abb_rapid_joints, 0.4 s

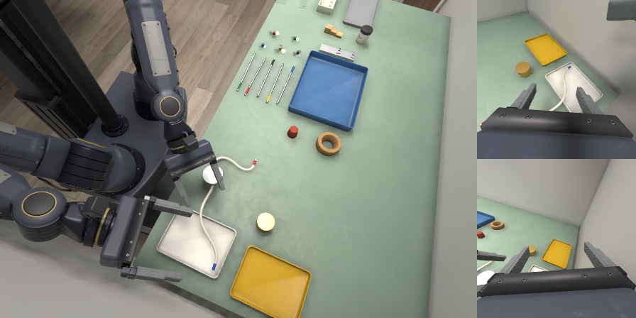R joints 1 -33 -16 132 40 19 90, 384 -312 255, 93 15 -34, 24 -94 24, 110. L joints -69 30 -15 116 97 -10 87, 369 -175 128, 54 -54 -65, -71 -71 0, 80. Torso joints 408. Camera 486 -357 764, -9 42 -90, 95 30 4
T_ROB_R: MoveAbsJ [1.4,-32.6,-16.3,131.6,40.3,18.9,90.2], vmax, fine, tool0;
T_ROB_R: g_MoveTo 110.0;
T_ROB_L: MoveAbsJ [-68.8,29.9,-15.0,116.3,96.8,-10.4,86.8], vmax, fine, tool0;
T_ROB_L: g_MoveTo 80.4;
Set_torso [407.9];

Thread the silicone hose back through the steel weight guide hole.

T_ROB_R: MoveAbsJ [1.5,-32.6,-16.2,131.6,40.3,18.9,90.2], vmax, fine, tool0;
T_ROB_L: MoveAbsJ [-64.5,24.8,-11.0,118.6,103.9,-11.2,75.9], vmax, fine, tool0;
